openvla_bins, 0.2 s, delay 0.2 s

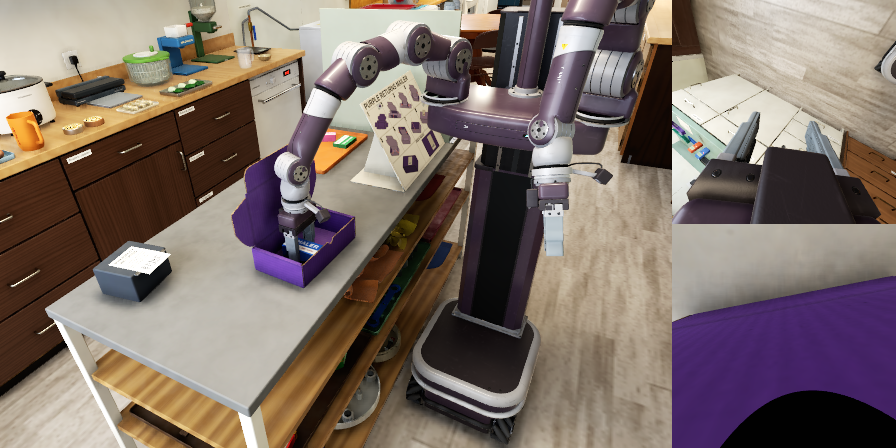R -86 64 1129, 6 84 54, 52 -48 70, 55. L 419 45 862, 5 100 6, 39 -7 92, 66. Base. Camera 673, -5 -84 -53

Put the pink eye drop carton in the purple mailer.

130 99 114 129 125 129 184 128 128 128 128 128 128 179 128 128 128
